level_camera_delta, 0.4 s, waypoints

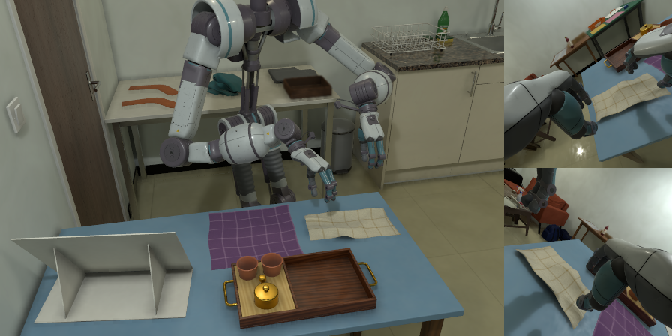R 207 832 1250, 16 94 -30, 47 -34 -81, 72, tips 21 12 153, 30 104 155, 6 104 154. L 385 764 1350, 2 99 -11, -19 11 98, 45, tips 21 -25 153, 30 -90 155, 6 -91 154. Base. Camera 944, -2 50 87, 100 4 0

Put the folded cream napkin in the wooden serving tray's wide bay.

R523506489509467505499t500500500i500500500m500500500 L493478516513497502501t500500500i500500501 B500500500
